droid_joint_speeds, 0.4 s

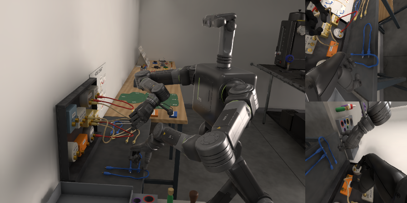R joints 76 39 -91 138 21 -72 15, 399 -45 1019, 70 -18 -69, 26 97 0, 10, tips 18 29 106, 18 65 108, 6 43 74, -10 41 66, -21 39 59. L joints 69 49 -98 124 34 -49 22, 388 94 888, 29 14 -95, -42 91 0, 10, tips 17 -29 106, 18 -65 108, 7 -43 74, -10 -40 66, -22 -39 60. Torso joints 349. Base. Camera 586 1119 1513, -23 -93 -29, -97 22 4

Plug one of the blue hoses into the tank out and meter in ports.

[-0.25, -0.13, -0.11, -0.09, -0.37, -0.22, 0.18, 0.89, 0.000, 0.000, 0.000, 0.000, 0.000, 0.000, 0.000, 0.000, 0.000, 0.000, 0.000, 0.000, 0.000, 0.000, 0.000, 0.16, -0.06, -0.17, -0.20, 0.12, 0.43, -0.66, 0.90, 0.000, 0.000, 0.000, 0.000, 0.000, 0.000, 0.000, 0.000, 0.000, 0.000, 0.000, 0.000, 0.000, 0.000, 0.000, 0.000, 0.000, 0.000, 0.000]
